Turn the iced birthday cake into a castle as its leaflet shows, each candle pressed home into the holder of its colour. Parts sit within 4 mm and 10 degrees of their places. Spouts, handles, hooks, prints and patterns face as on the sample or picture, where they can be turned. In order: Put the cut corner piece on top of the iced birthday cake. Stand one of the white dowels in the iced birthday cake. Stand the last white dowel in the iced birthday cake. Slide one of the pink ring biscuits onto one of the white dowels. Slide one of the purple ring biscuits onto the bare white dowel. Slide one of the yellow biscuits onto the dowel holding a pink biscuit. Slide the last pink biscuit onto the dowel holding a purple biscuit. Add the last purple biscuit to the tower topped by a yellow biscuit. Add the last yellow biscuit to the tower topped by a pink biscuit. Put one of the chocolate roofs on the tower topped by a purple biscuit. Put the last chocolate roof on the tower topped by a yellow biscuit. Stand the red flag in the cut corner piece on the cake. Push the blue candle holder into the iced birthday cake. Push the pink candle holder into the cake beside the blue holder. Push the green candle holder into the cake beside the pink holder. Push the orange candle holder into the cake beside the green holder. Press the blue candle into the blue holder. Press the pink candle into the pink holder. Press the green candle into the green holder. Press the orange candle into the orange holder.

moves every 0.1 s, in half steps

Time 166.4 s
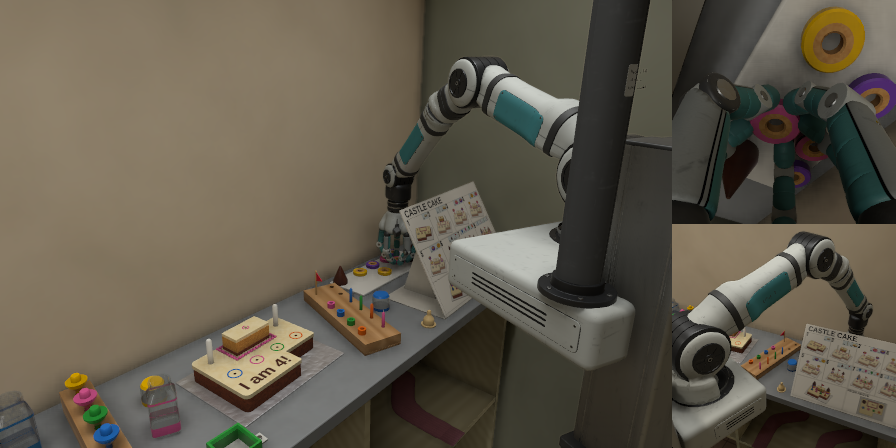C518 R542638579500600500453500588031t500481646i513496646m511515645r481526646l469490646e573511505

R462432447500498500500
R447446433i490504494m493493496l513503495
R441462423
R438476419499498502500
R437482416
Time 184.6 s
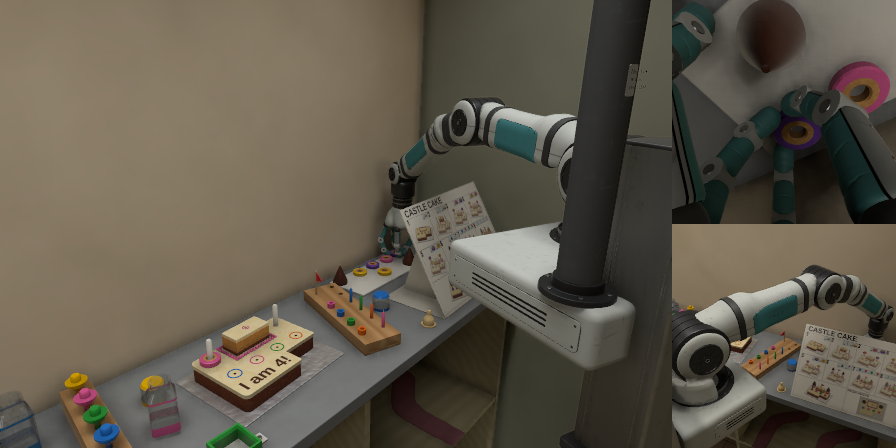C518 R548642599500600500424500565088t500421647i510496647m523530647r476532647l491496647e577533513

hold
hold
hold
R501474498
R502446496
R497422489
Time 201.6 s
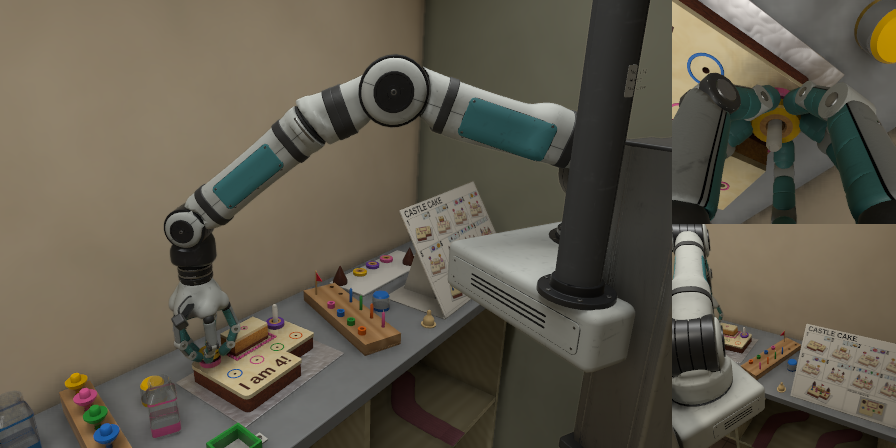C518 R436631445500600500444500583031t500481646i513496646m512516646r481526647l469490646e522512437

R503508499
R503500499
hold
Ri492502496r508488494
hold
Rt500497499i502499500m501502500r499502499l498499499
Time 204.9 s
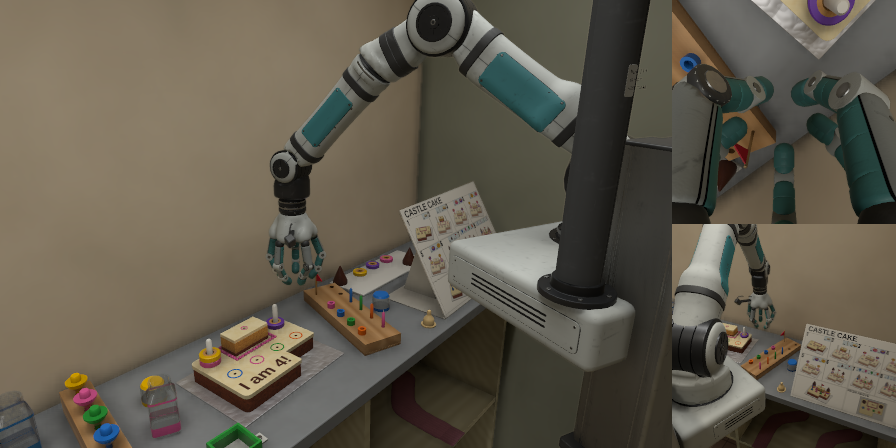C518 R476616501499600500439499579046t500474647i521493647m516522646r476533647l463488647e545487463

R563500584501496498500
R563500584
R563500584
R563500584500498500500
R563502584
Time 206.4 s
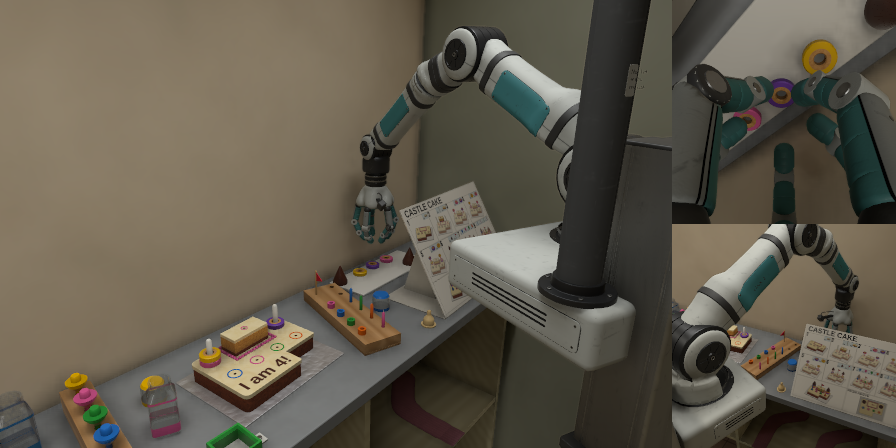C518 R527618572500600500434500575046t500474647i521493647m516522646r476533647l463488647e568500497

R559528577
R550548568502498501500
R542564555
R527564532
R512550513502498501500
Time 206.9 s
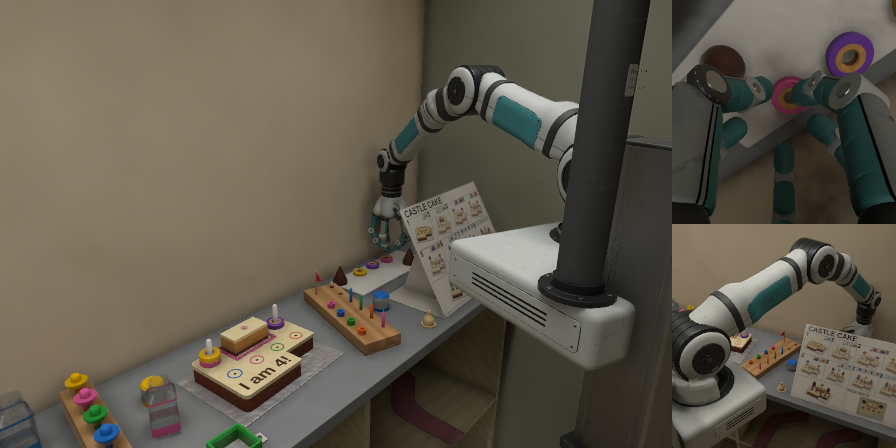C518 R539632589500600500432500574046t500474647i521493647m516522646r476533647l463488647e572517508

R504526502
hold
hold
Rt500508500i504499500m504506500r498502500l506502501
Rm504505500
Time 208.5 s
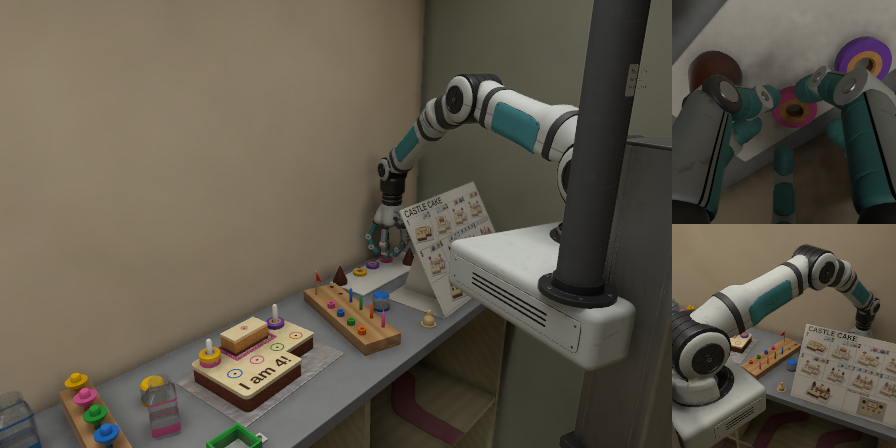C518 R539638589500600500432500573053t500482647i525492647m525535646r475535647l475492647e572520508

R503530495
R503522499
R503514499
hold
hold
Rt500503500i496501500m498498500r502497500l503501500
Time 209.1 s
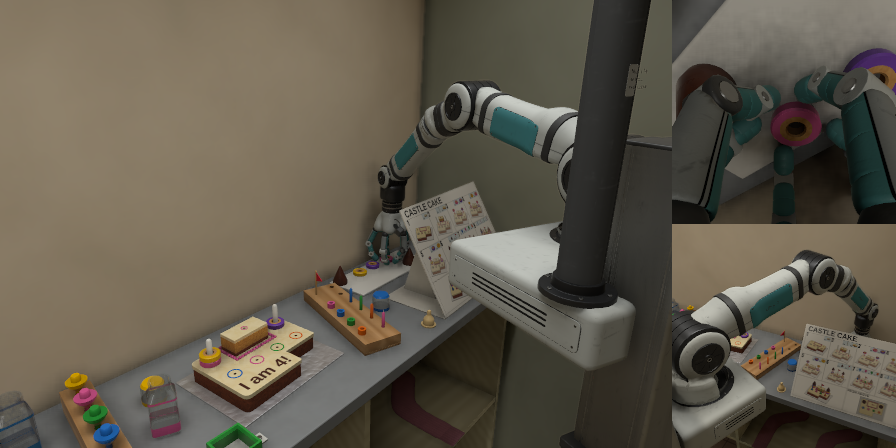C518 R539643589499600500432499573053t500482647i525492647m525535646r475534647l475492647e572524509

Rt500505500i495501500m497496500r503496500l505502500
Rt500505500r503496500
Rt500505500i495502500m498496500r503496500l505502500
Rt500505500i495502500m498496500r503496500l505501500
Rt500505500i495502500m497497500r503496500l505501500
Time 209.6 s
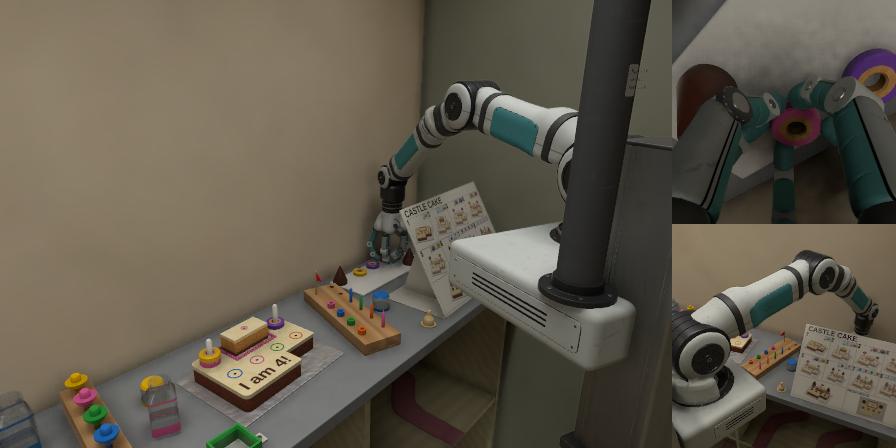C518 R539643589500600500432500573041t500489647i518494647m522530647r478529647l482494647e572524509

Rt500499500i495502500m500501500r501500500l505502500
Ri494502500l505502500
Rt500499499i499500499r500500499l505502500
Rt500505498i496502497m497496499r504495498l504501497
Rt500508496i492503494m494491497r507490496l508503494
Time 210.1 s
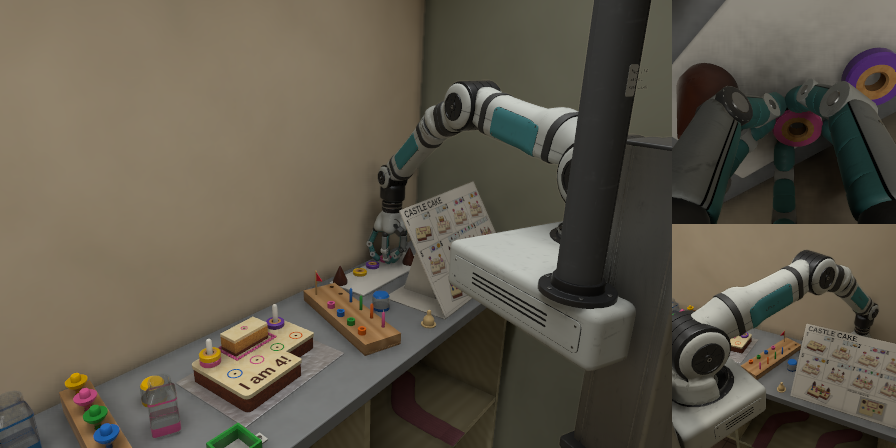C518 R539643589500600500432499573040t500490646i514495646m522531647r479530647l487495647e572524509

Rt500510495i487504492m491488495r509487495l511504492
Ri488504494
Rl509503494
R501494498l509503495
R501472498
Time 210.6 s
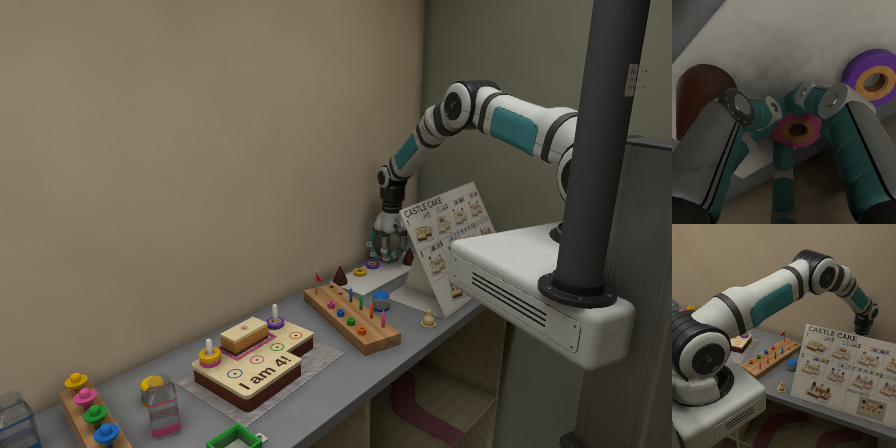C518 R539642589500600500432500573038t500491646i513496646m522530646r479528646l487496645e572524509

R503442499500498500500
R503412499
R502396496498496499500
R494394486
R484404469500496500500r510490495
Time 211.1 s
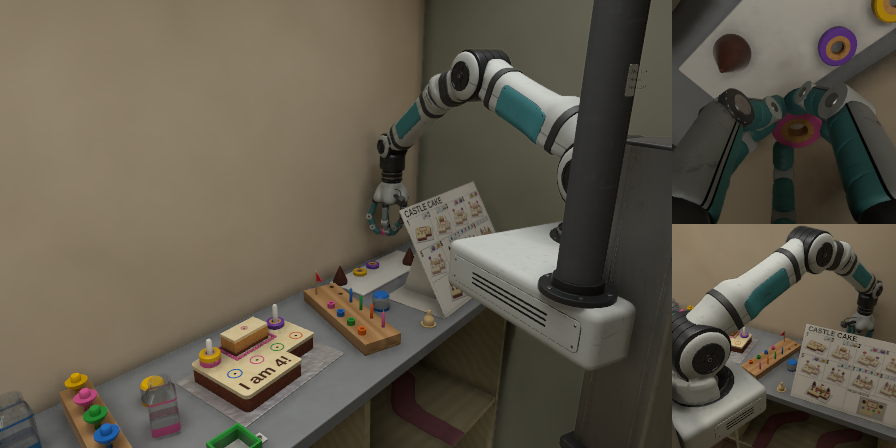C518 R538618587500600500430500571038t500491646i513496646m522530646r479528646l487496645e573509504

R466430444500496500500
R450456421500496500500
R443482410498494499500
R442496407
R443504406500496500500
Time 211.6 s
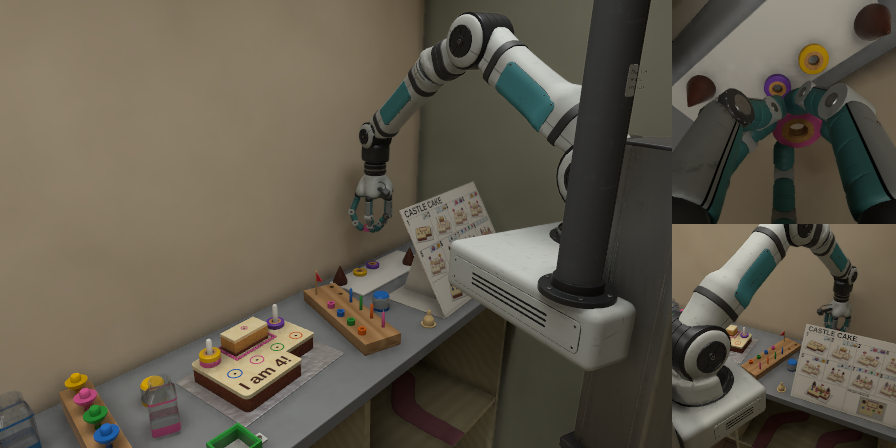C518 R523610565500600500427500568038t500491646i513496646m522530646r479528646l487496645e568493492

R442506407500496500500
R443506408500496500500
R443506408499496502500m490490496l508502496
R443506406499496502500
R443506406497496501500
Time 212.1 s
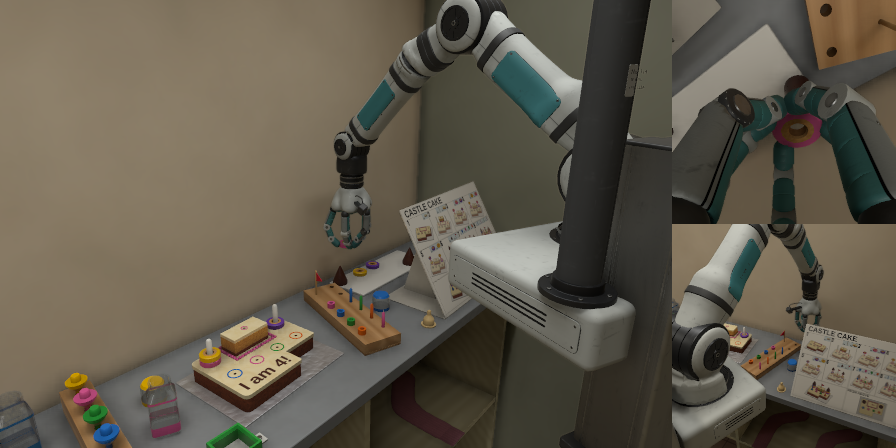C518 R507612539500600501424500565038t500491646i513496646m522530646r479528646l487496646e561486480

R442504407498494499500
R443506408
R444506407499496502500
R444506407499496502500
R442506407499496502500
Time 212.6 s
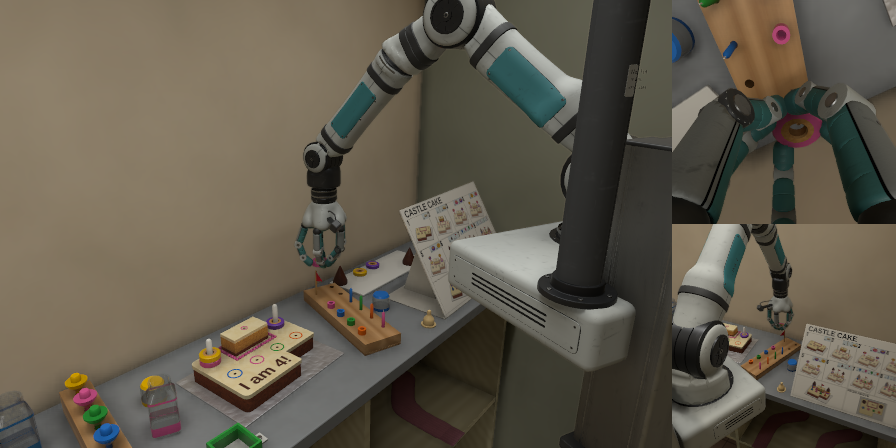C518 R490615514500600501422500562038t500491646i513496646m522530646r479528646l487495646e553484469

R442506407500496500500
R443506408500496500500
R443504408499494502500
R444506407
R445508409499496502500
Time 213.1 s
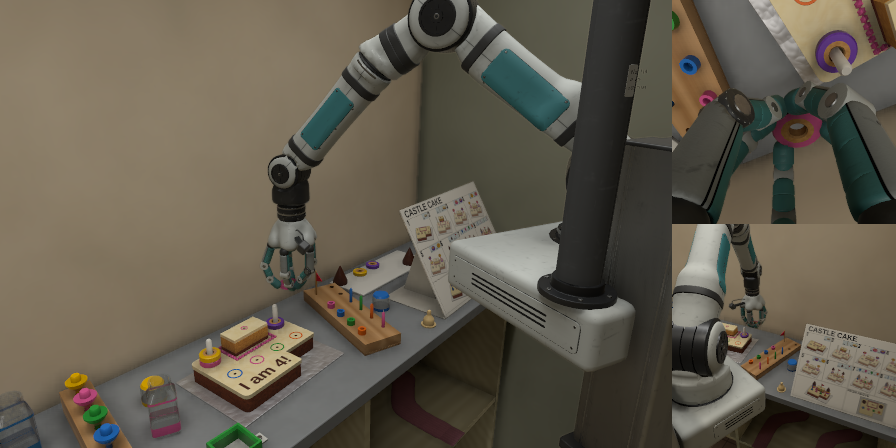C518 R474617488500600501419500559038t500491646i513496646m522530646r479528646l487495646e544486458

R458512429
R470514453500498500500
R487510478
R499502493
hold
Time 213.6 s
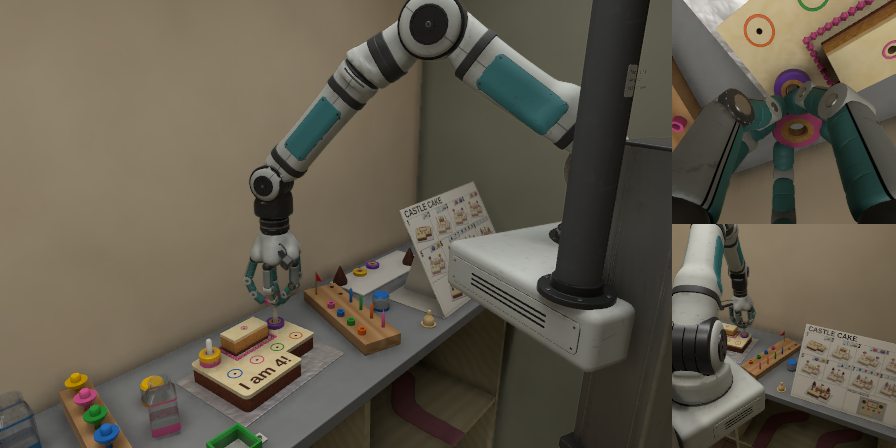C518 R468620480501600501418500558038t500491646i513496646m522530646r479528646l487495646e539489453

R503496499499500502500t499508496r511490495l507503496
hold
hold
R505502498
R508508497
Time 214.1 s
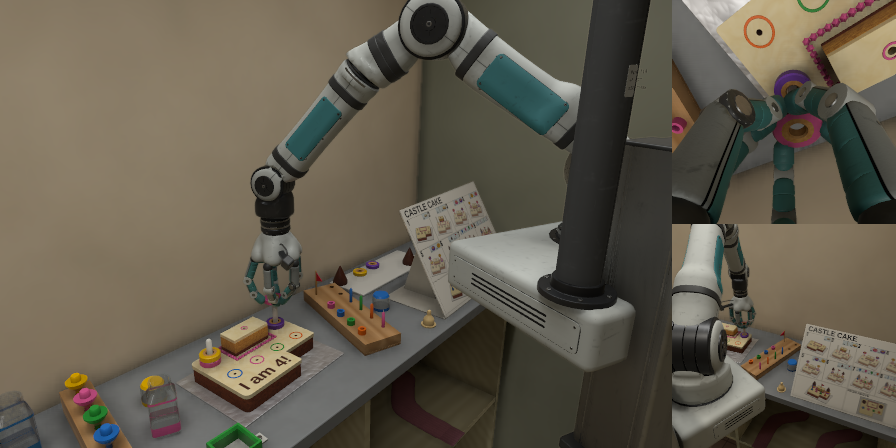C518 R468620480500600500418500558038t500492646i513496646m522530646r479528646l487496646e540489453

R505514498
R503520499
R503526499
R503530499
R503532499
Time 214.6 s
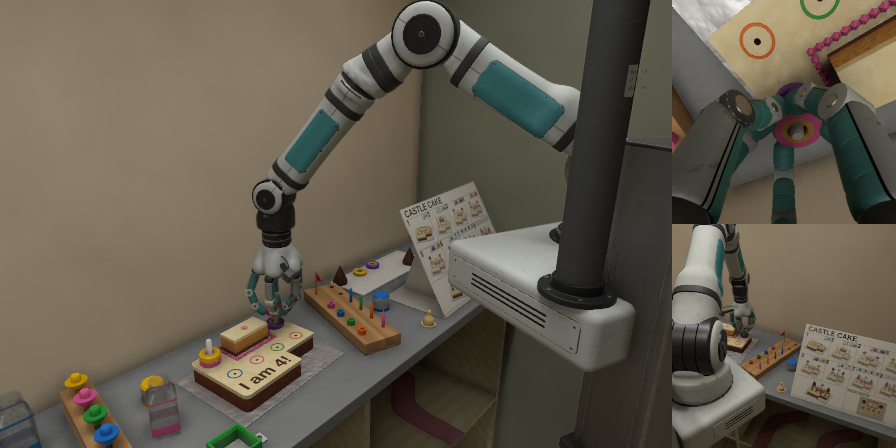C518 R468627480500600500418500558038t500491646i513496646m522530646r479528646l487496646e537492454

R503530499
R503520499
R503508499
Rt499508495m490490495l506502497
R503498499
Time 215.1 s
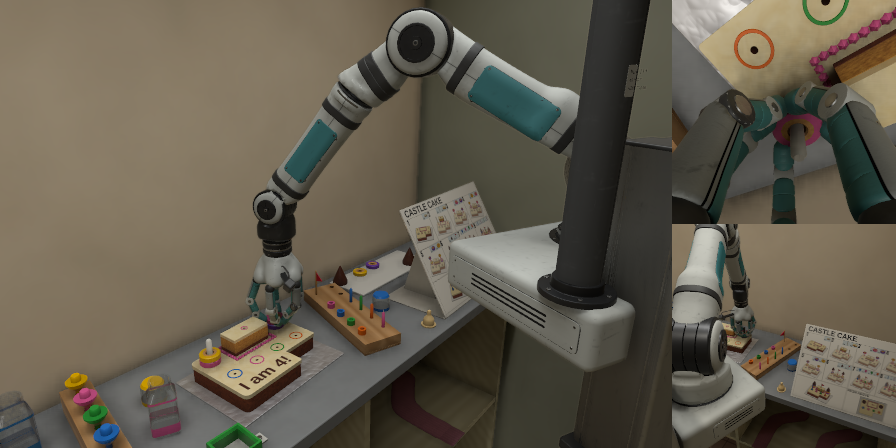C518 R468632480500600500418500558038t500492646i513496646m522530646r479528646l487496646e535495455

hold
hold
Rt500497500i502499500m502503500r498502500l498499500
Rm502502500r499502499
Rt500497500i502499500r499502499l498499500
Rt500497500i503500500m501502500r499502500l497500500
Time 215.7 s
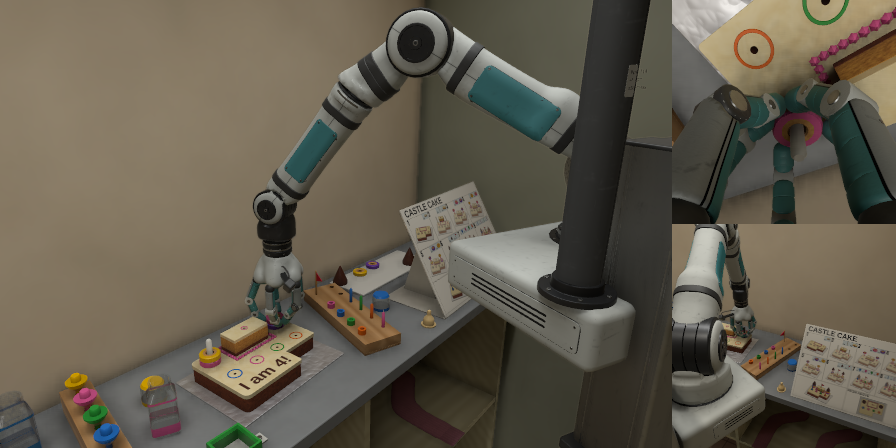C518 R468632480500600500418500558043t500489646i515495646m523532646r478530646l485495646e535495455

Rt500498500m502503500r498504500
Ri502500500r498503501l498499500
Ri502499500m502502500l497499500
Rt500499501i502499500m501502500r499501501l498499501
Ri502499500r499501500
Ri503499500
hold
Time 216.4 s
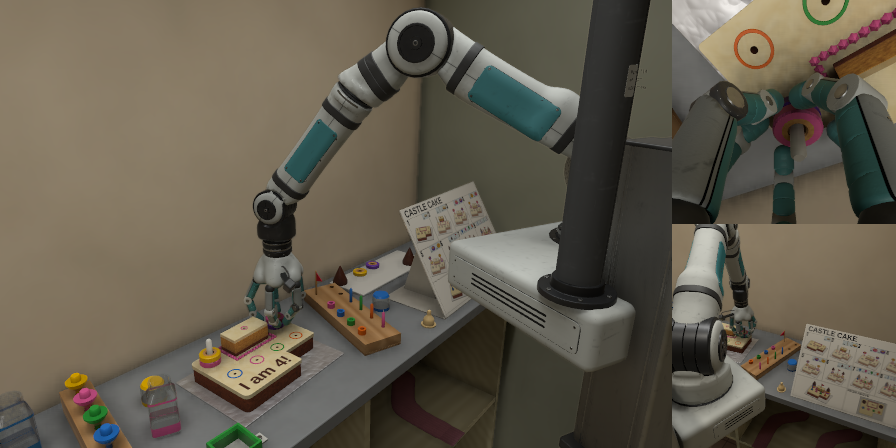C518 R468632480500600500418500558051t500486647i520494646m526536646r475534647l481494647e535495455

hold
R507472504
R513446514
R528436541
R544442567
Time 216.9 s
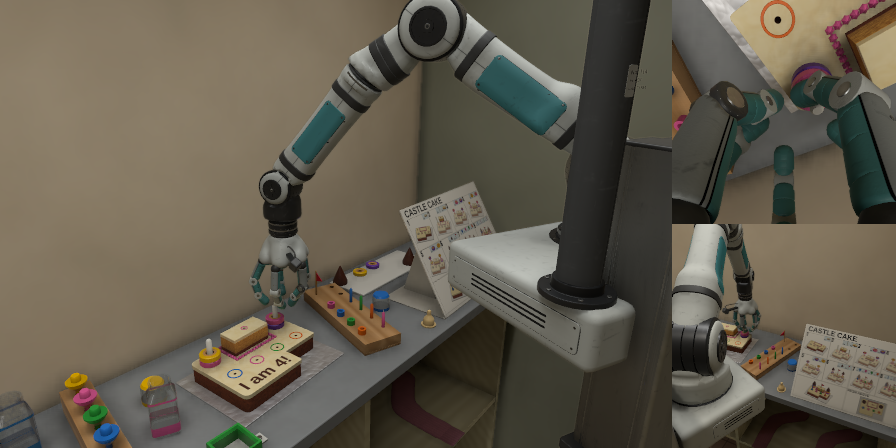C518 R472621486500600500418499558051t500486647i521493646m526536646r475534646l481494647e540489456

R552458583
R557476590
R558486593
R561490592
R561492592
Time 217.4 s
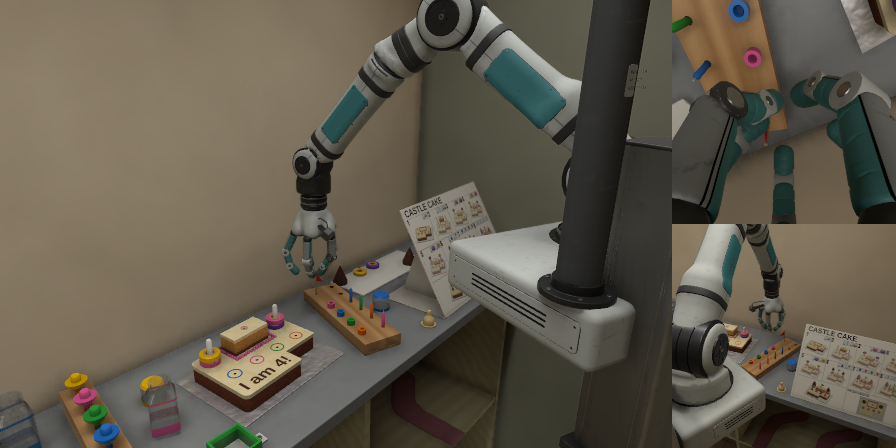C518 R488616511500600500418500558051t500486647i521493646m526536646r475534646l481494647e550485466

R560494593500502500500
R558494593501504498500
R558492593501506498500
R560492593500506500500
R560492593502506501500
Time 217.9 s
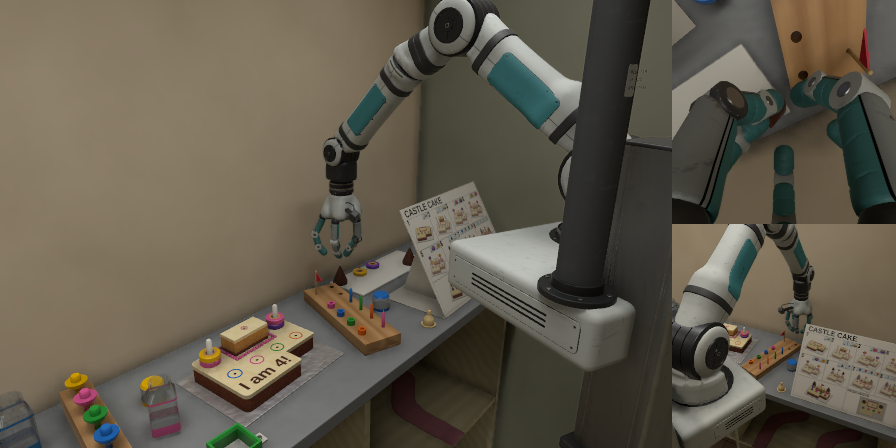C518 R504615537500600499421500561051t500486647i521493646m526536646r475534646l481494647e557487478

R560492593503506499500
R558494593501506498500
R558500593500506500500
R559510591
R558522588502504501500
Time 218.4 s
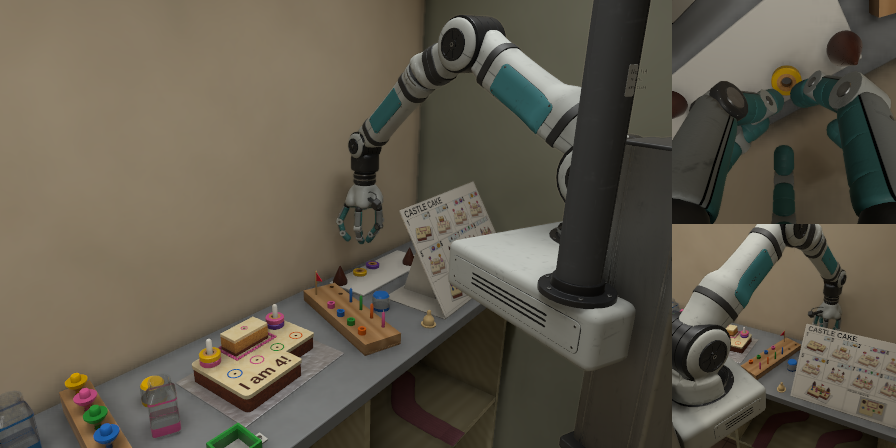C518 R519616563500600499424500565051t500486647i521493646m526536646r475534646l481494647e564494491

R554538584
R543562569
R535578551
R521574529
R510556512
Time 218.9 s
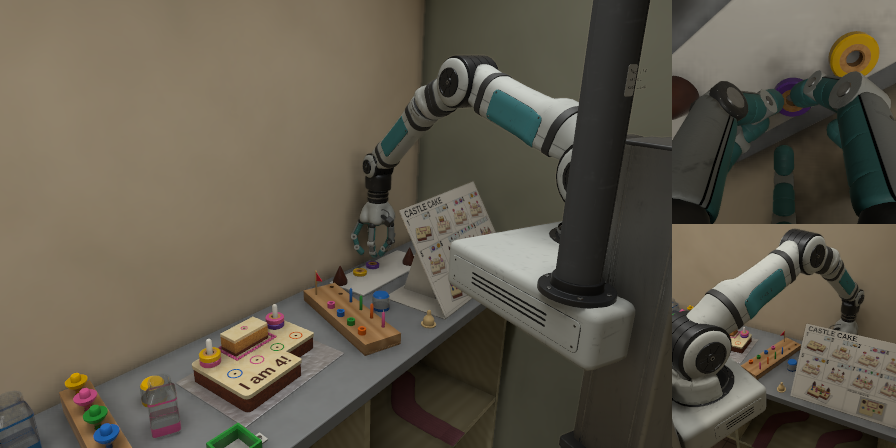C518 R528634578500600499424500566051t500486647i521493646m526536646r475535646l481494647e567511503

R504528502
hold
R502498496
hold
hold
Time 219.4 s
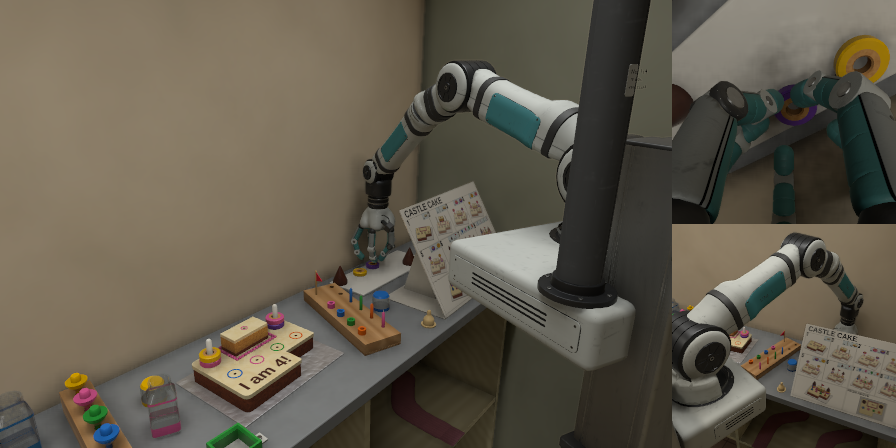C518 R528636578500600500424500566051t500486647i521493646m526536646r475535646l481494647e566514504

R504502497
R507504495
R507510495
R504514497
R503520499
